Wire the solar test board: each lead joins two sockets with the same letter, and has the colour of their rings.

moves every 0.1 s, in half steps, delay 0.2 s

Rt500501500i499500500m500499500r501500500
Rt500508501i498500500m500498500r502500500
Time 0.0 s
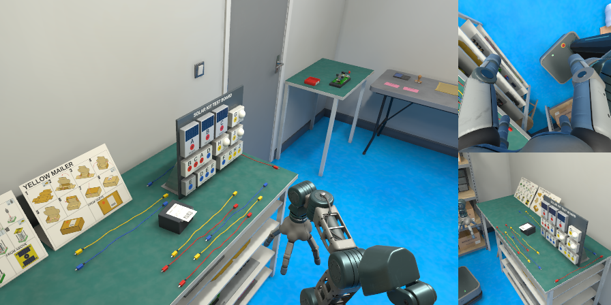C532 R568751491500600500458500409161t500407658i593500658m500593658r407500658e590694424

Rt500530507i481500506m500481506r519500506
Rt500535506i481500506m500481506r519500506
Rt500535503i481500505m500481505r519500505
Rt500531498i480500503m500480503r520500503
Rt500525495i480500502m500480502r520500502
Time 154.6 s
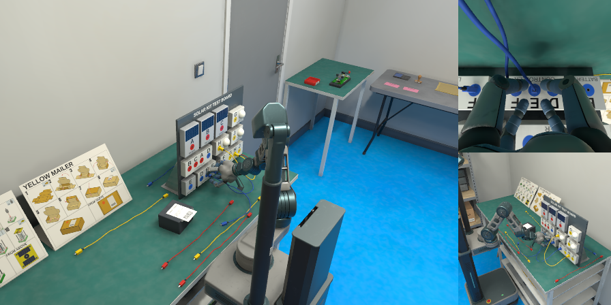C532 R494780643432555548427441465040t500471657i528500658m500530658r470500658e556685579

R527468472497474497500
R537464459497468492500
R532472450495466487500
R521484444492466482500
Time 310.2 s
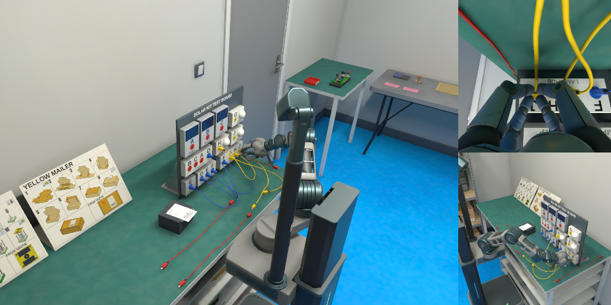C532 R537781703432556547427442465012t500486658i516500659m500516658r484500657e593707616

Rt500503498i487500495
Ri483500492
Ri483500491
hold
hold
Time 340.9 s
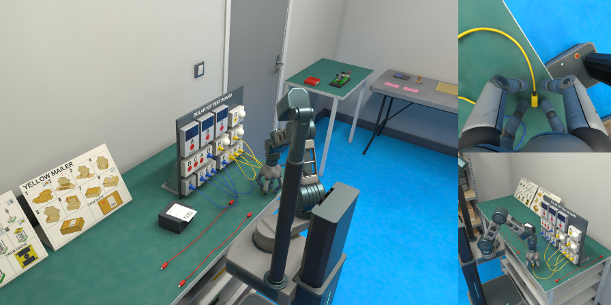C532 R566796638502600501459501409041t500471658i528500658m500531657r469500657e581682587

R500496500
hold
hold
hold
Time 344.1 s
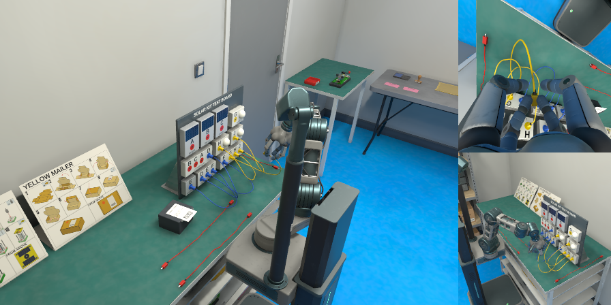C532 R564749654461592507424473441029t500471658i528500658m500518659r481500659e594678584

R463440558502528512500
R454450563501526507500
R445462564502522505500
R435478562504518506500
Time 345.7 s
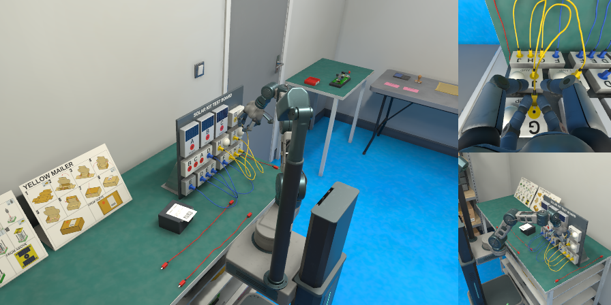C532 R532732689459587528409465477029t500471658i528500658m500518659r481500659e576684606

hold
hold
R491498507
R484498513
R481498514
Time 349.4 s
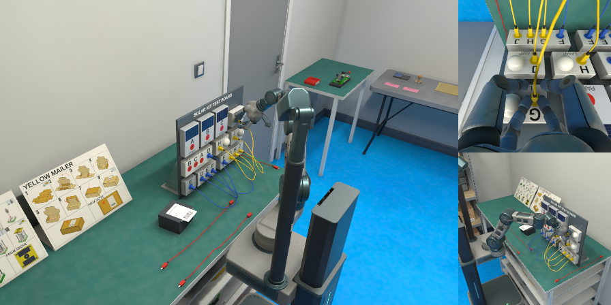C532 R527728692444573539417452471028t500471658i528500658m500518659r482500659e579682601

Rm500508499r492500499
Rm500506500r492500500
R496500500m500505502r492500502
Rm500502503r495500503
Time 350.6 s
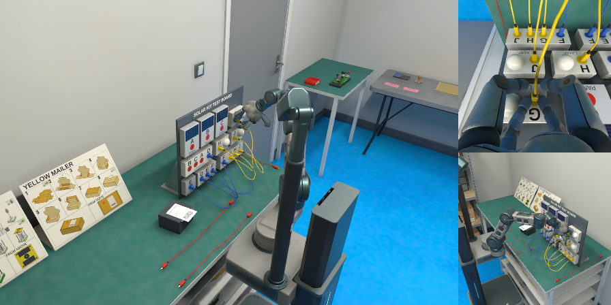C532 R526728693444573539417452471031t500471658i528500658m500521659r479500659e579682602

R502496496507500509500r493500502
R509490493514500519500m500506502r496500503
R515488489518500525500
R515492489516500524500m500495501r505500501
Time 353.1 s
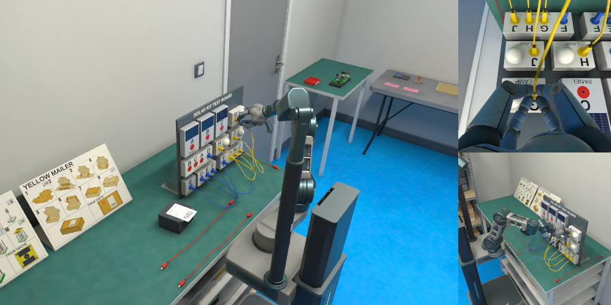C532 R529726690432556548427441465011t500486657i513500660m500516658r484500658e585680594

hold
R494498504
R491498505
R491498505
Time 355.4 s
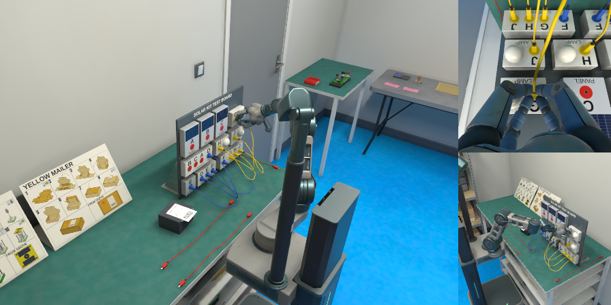C532 R527726692433557547427442466012t500485658i513500658m500516658r484500658e584681596

R507494494
R507496494
R506498496
R508498497
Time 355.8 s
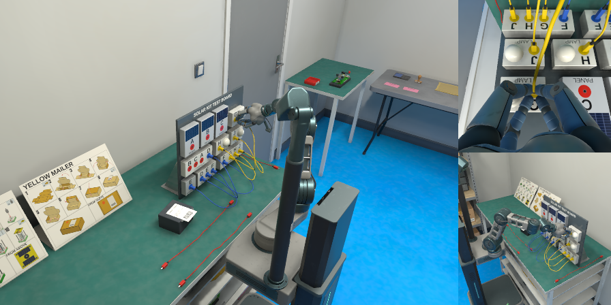C532 R527726691432556547427441465012t500485658i513500659m500516658r484500658e585680595

Rt500502500i494500498
Rt500503499i492500496
Rt500504498i489500494
Rt500506497i486500493
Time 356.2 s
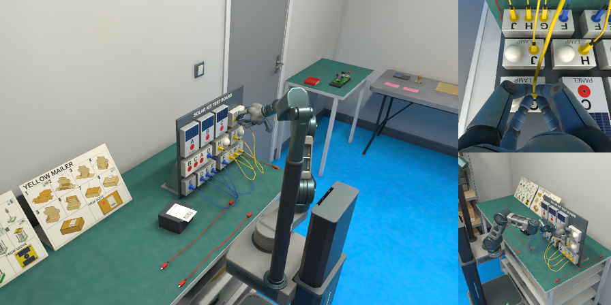C532 R527725691432556547427441464013t500484659i513500659m500516658r484500658e585680595

Rt500508496i484500492
R505498498t500494498i504500499m500508499r492500499
Rt500489497i508500500
Rm500508499r492500499
Rt500486500i508500500m500509501r491500501
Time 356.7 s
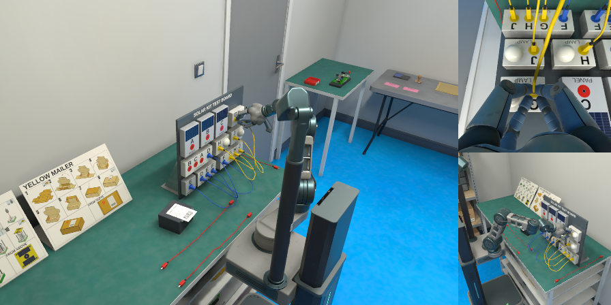C532 R528725691432556548427441464019t500482657i514500659m500520657r480500657e585680595

Rt500493502i508500500m500507501r493500501
Rt500498502i508500499
Rt500502501
Rt500502500
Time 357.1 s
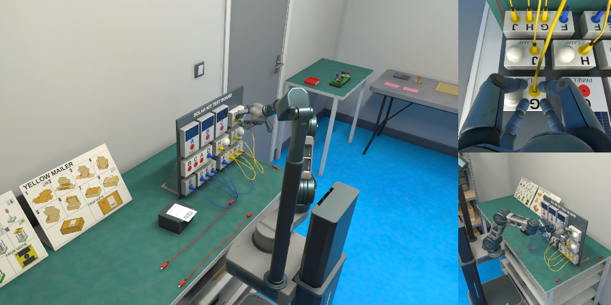C532 R529725691432556548427441465042t500469657i524500659m500529658r471500658e586680594

hold
Rt500501500
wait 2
R509492495499506497500
R520482489497512497500
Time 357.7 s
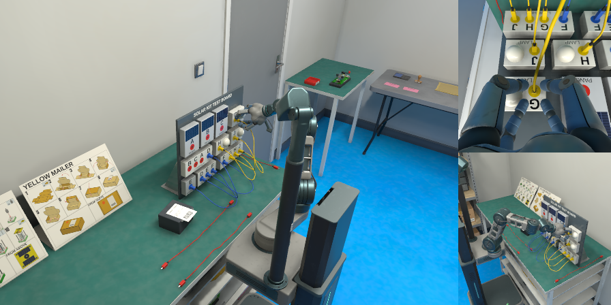C532 R528725691432556548427441465040t500471657i528500658m500530658r470500658e585680594

R533472483496520494500
R543470481494526493500
R552470480492530492500
R558474481492534492500
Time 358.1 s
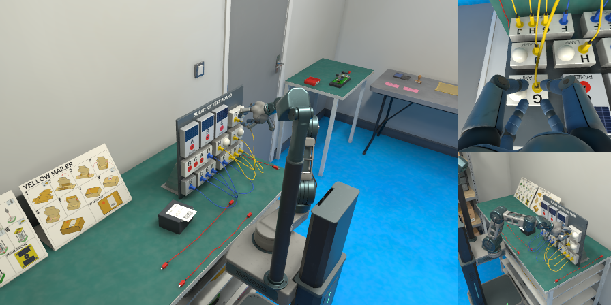C532 R534721689439559553422443474040t500472657i528500658m500530658r470500658e585678589

R562482487490534492500
R561494493489534491500
R562504502486534492500
R560512506486534492500
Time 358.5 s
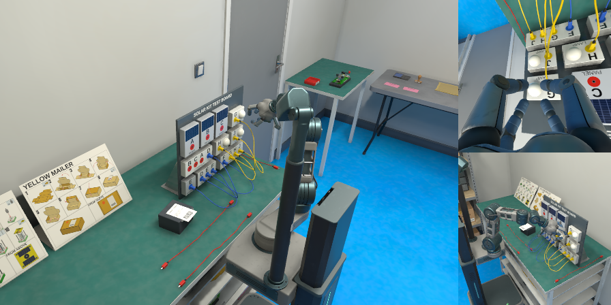C532 R546717685456565562416446497040t500472657i528500658m500530658r470500658e585674577

R560520508486534492500
R559526509486534492500
R556530511487534495500
R552534511486534496500
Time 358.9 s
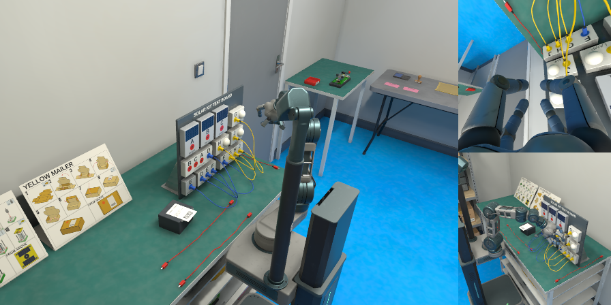C532 R560720686475573563416452523040t500472657i528500658m500530658r470500658e584674574

R547536511484534496500e493502523
R543536511484534496500
R540536508486534498500
R536538507487534499500
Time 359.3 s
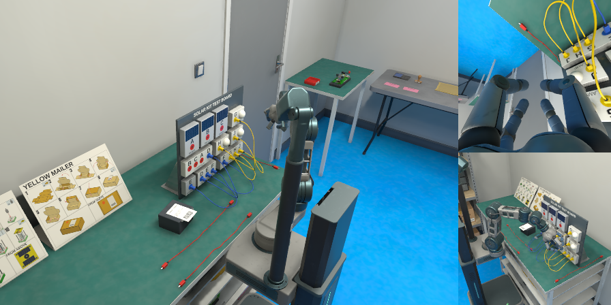C532 R571728689492581559423458548040t500472657i528500658m500530658r470500658e582674577

R532538507487534499500
R530538506485536500500
R524536506487536501500
R519536506488534502500
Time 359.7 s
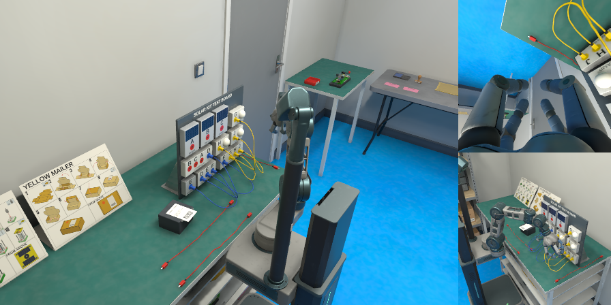C532 R579736690506586551438464569040t500472657i528500658m500530658r470500658e579675584

R517536505488534504500
R516538504488534504500
R513538505488534504500
R511534505489534506500
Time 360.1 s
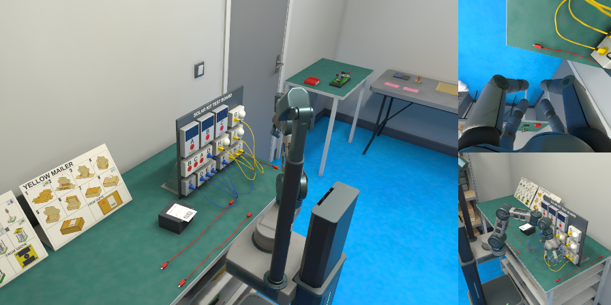C532 R584744691515591539459470586040t500472657i528500658m500530658r470500658e575677593

R508532506489534506500
R507532505491534507500
R501532507491534507500
R502530505491536507500
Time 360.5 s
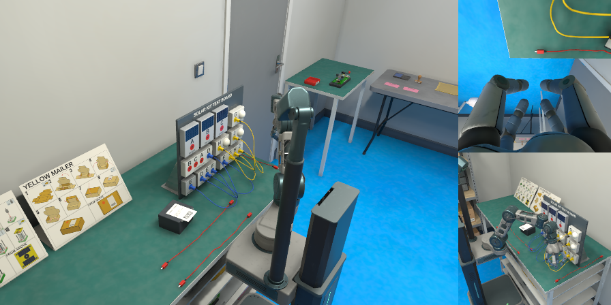C532 R586751691520594527483476596040t500472657i528500658m500530658r470500658e572681602

R500530506492534508500
R499528508494534508500
R497526507494534508500
R495524507494536508500
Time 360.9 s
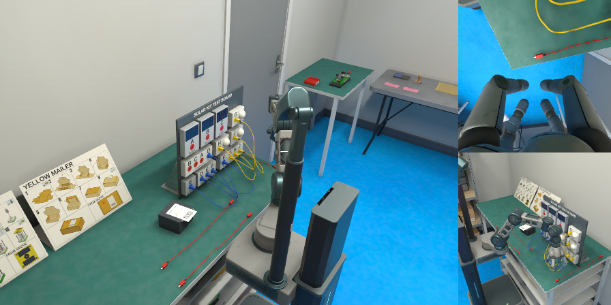C532 R586758692520597516509482598040t500472657i528500658m500530658r470500658e570685611

R492522508494536508500
R492520508496534509500
R489520506496534509500
R490518504496534509500e509526519
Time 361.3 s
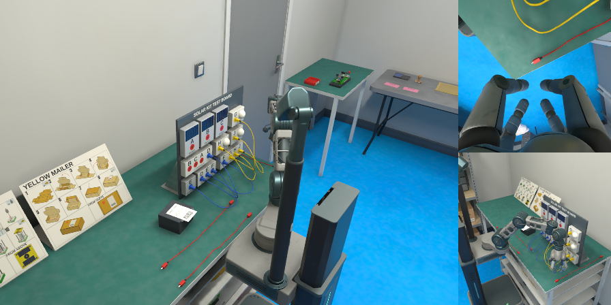C532 R585763694516598507535488593040t500472657i528500658m500530658r470500658e568691619

R487516505498534510500
R487516505498536510500
R485516505500536511500
R483516504501534509500
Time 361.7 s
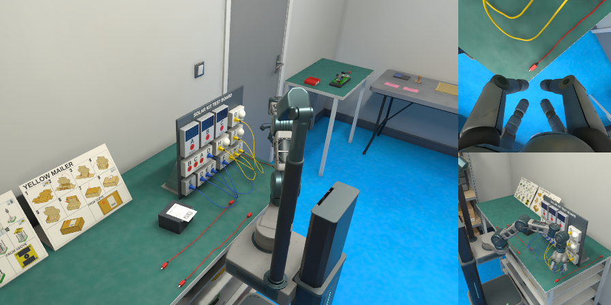C532 R583767695510599501558493581040t500472657i528500658m500530658r470500658e569696623

R487516501501534509500
R484518502501536509500
R486522503502536510500
R490526502503536508500
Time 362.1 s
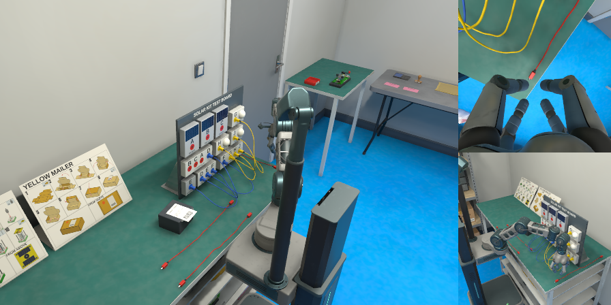C532 R579770695504600499577497563040t500472657i528500658m500530658r470500658e572698624

R493530501502536505500
R494536500500536504500
R497540501501534503500
R500538500503530503500
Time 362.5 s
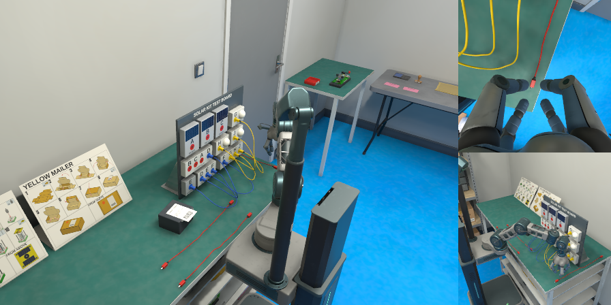C532 R577776696500600500591500541040t500472657i528500658m500530658r470500658e574698625

R500530500502524501500
R501522498502516501500
R500512500500508500500
R502504501
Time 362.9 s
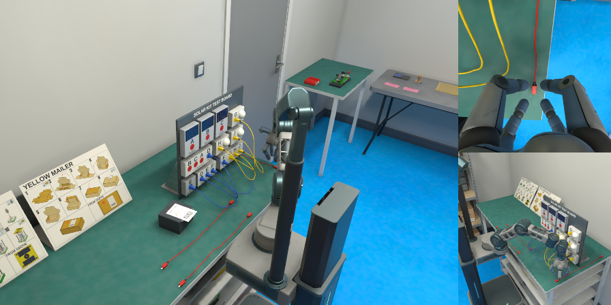C532 R576784696499600501598501522040t500472657i528500658m500530658r470500658e575699625

R500500500
hold
hold
R500524500500504500500
R500546500500506500500
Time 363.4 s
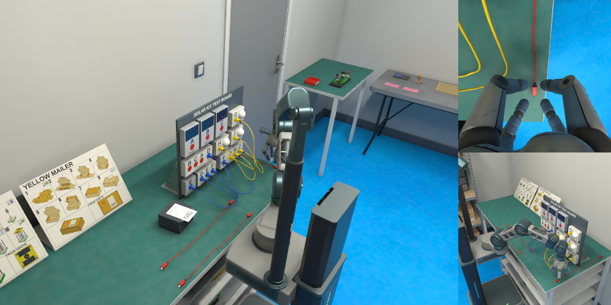C532 R577785696499600501598501519040t500472657i528500658m500530658r470500658e575700626

R500552500
R500540500
R500528500
R500516500
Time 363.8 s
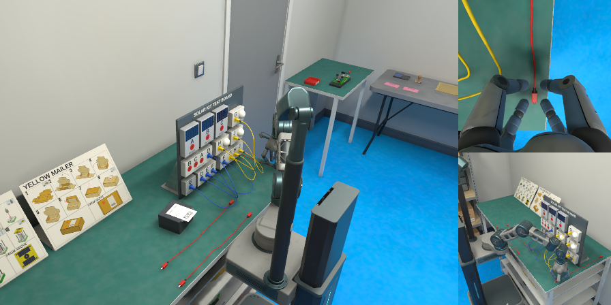C532 R577793696499600500599501517040t500472657i528500658m500530658r470500658e575702628

R500508500
hold
R500498500
hold
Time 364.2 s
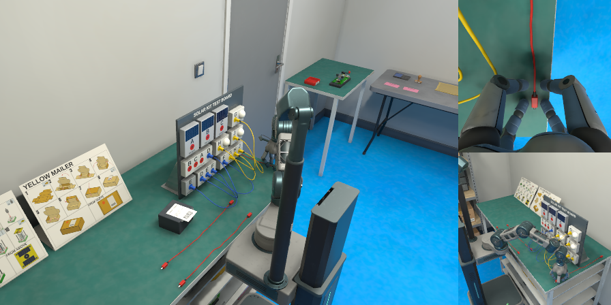C532 R577796696499600501599501517040t500472657i528500658m500530658r470500658e575704629

hold
R500498500
hold
hold
Rm500492501r508500501
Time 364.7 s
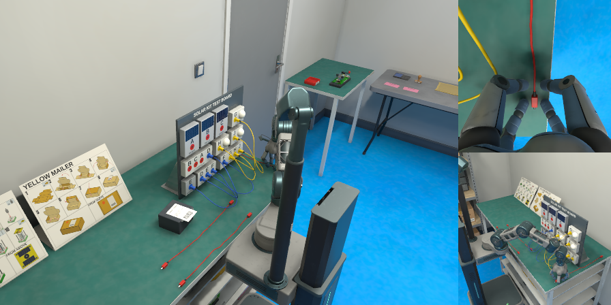C532 R577796696499600501599501517040t500472657i528500658m500530658r470500658e575703628

hold
Rm500492501r508500501
Rm500491499r509500499
hold
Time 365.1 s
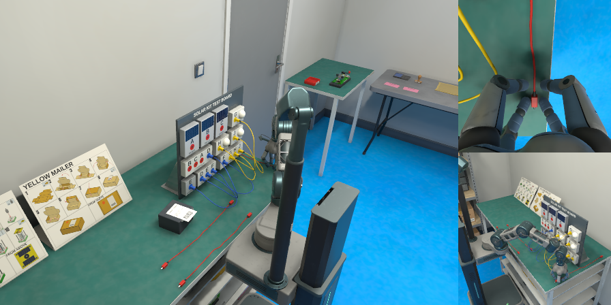C532 R577796696499600501599501517034t500472657i528500658m500524659r476500659e575703628

Rm500492498r508500498
Rm500489496r511500496
Rm500486495r514500494
Rm500485493r516500492
Rm500483492r517500492
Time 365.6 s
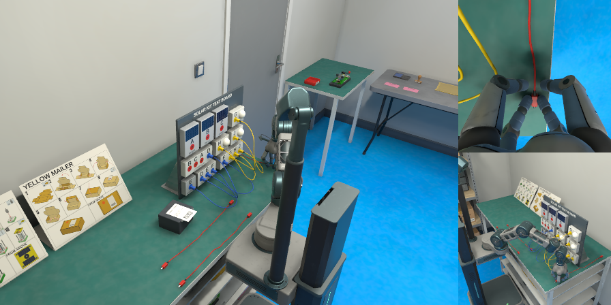C532 R577796696499600501599501517029t500472657i528500658m500519659r481500659e575703628

hold
hold
R506486496500494500500
R515468491500488500500
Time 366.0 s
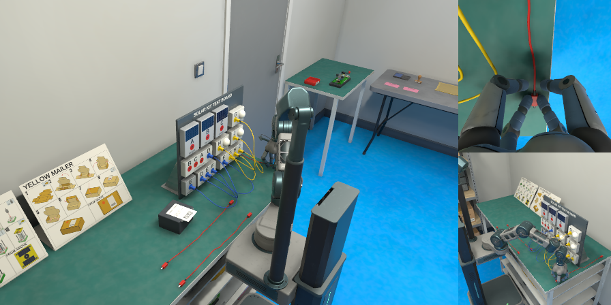C532 R577796696499600501599501517028t500472657i528500658m500518659r481500659e575703628

R523448486500480500500e518478477
R528436484499472497500e518476473
R534426480498468495500
R538426477496466494500
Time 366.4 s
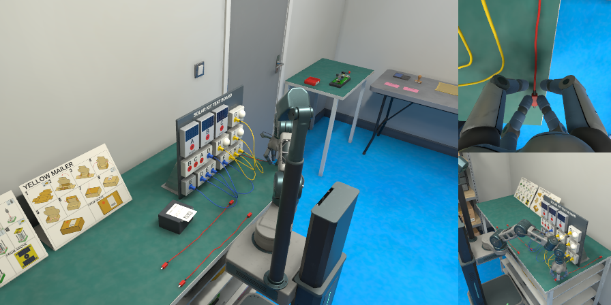C532 R580788694499600501596501528028t500472657i528500658m500518659r481500659e577700626

R539430473495466491500
R541436474496466490500
R539442473497466486500
R539446473498466484500
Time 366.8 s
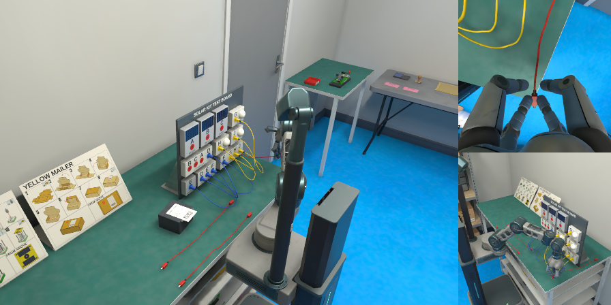C532 R588773689504600499586497550028t500472657i528500658m500518659r481500659e579694620

R540450471496466483500
R540454471498466484500
R539456473499466482500
R542456472501466483500
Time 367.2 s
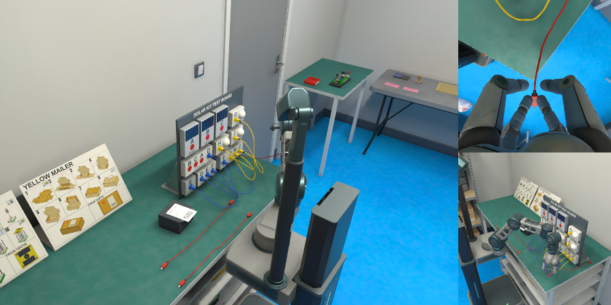C532 R597762683514599501570490570028t500472657i528500658m500518659r481500659e577689614

R539456473501466483500
R539452473502466486500
R537450474504466486500
R537448474504466486500
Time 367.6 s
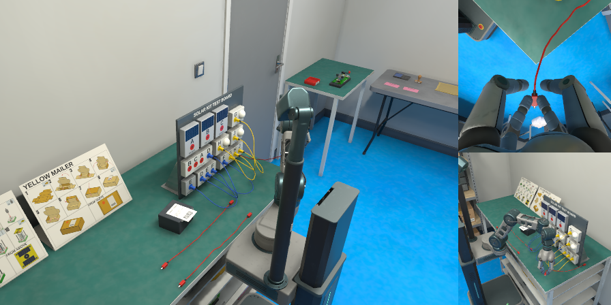C532 R606752678524597507549482585028t500472657i528500658m500518659r482500659e576684607

R536446476504466486500
R528448479505468489500
R517466485502480494500
hold
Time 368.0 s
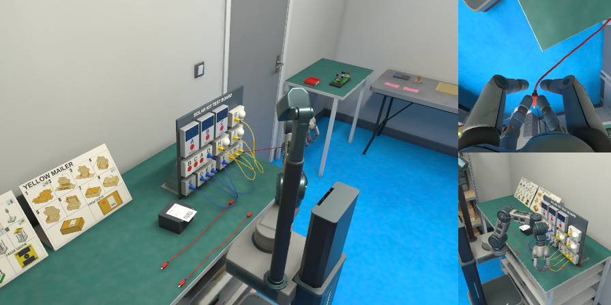C532 R614741673530594517524476594028t500472657i528500658m500519659r482500659e578679597

hold
hold
hold
hold
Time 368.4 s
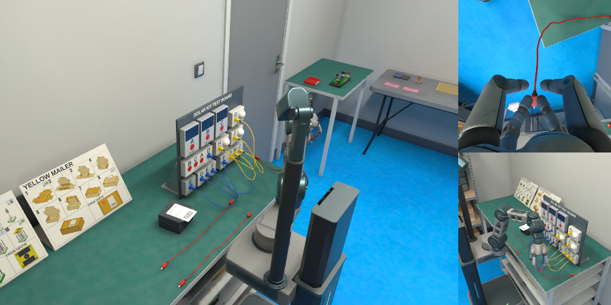C532 R615738672530593519518475595028t500472657i528500658m500519659r482500659e579677593

hold
hold
hold
Re489498500
Re480496500
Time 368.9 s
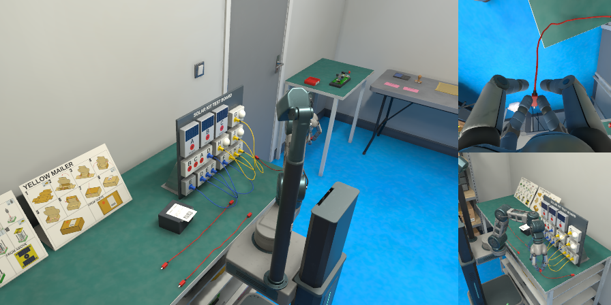C532 R615738672530593519518475595028t500472657i528500658m500519659r482500659e578677593

Re478496501
R500496500501498498500
R502486496503494497500
R499474491505488493500
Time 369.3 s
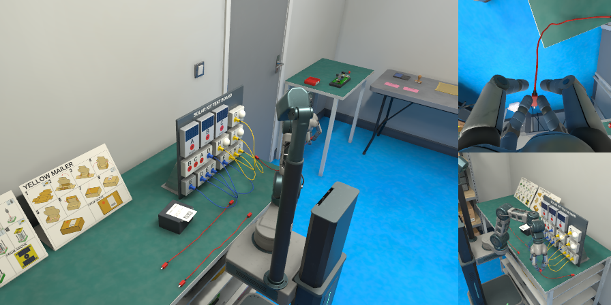C532 R615738672530593519518475595028t500472657i528500658m500519659r482500659e575677593

R497462486506482492500
R495450485509476489500
R496442483510472487500
R493438480512470488500
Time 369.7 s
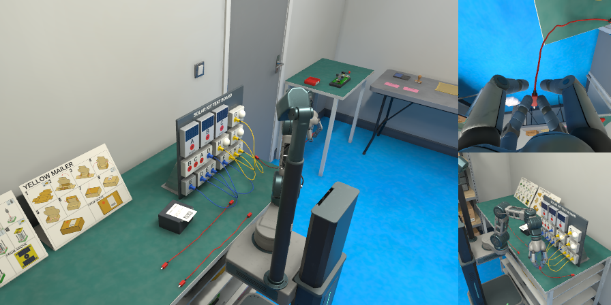C532 R615732670533591526507470595028t500472657i528500658m500519659r482500659e574675588

R490438478511468489500
R489440476513468490500
R485440474513468490500
R480442474513468490500
